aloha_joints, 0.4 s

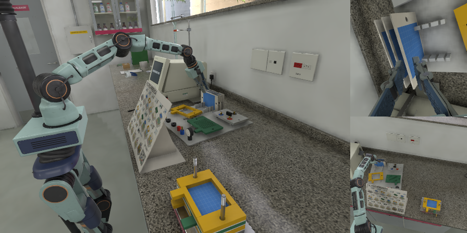R joints -30 65 -35 47 37 46 82, 811 220 147, 48 9 -87, -86 -14 -49, 20. Torso joints 450. Base. Camera 269 -865 498, 27 87 -41, 95 -32 -7
[-0.523, 1.132, -0.614, 0.827, 0.651, 0.804, 1.438, 0.15, 0.450, 0.000, 0.000, 0.000]

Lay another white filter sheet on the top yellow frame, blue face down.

[-0.497, 1.193, -0.608, 0.758, 0.654, 0.787, 1.450, 0.15, 0.450, 0.000, 0.000, 0.000]
